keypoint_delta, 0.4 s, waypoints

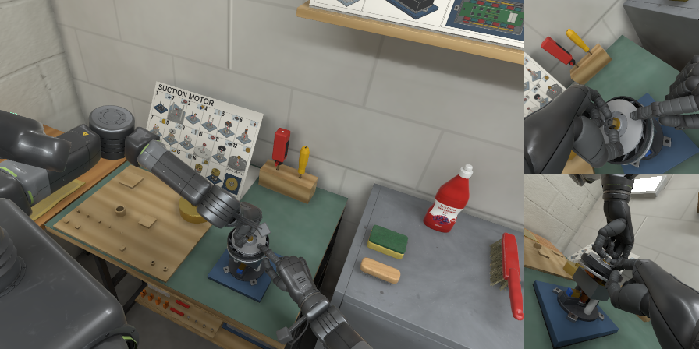R 75 788 562, -41 66 63, -28 -75 60, 0, tips 33 78 95, 29 111 121, 6 40 64, -10 37 58, -22 37 55. L 12 740 621, 0 100 0, -52 0 -86, 10, tips 17 -29 106, 18 -65 108, 7 -43 74, -10 -40 66, -22 -39 60. Base. Camera 868, 4 64 77, 100 -7 0

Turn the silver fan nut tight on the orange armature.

R498508503504509492504510493t500500500i497470505m500499500r500500500l500500500 L500500501505500506497501492t500495500i500505500m500500500r500500500l500500500 B500500500
